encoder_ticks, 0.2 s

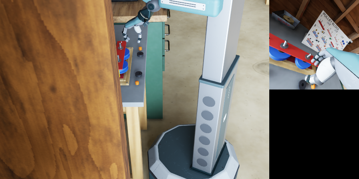R joints -5 74 138 -69 -1, 351 39 979, 0 -1 -100, 100 10 0, 46, tips 15 16 124, 24 77 126, 6 77 125. Torso joints 966. Base. Camera -408 1299 1847, 40 -66 -63, -87 -48 -6
1994,2890,3619,1260,2038,46,15,16,124,24,77,126,6,77,125,966,0,0,2048

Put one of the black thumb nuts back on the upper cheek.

2056,2976,3571,1224,2050,46,15,16,124,24,78,126,6,78,125,966,0,0,2048
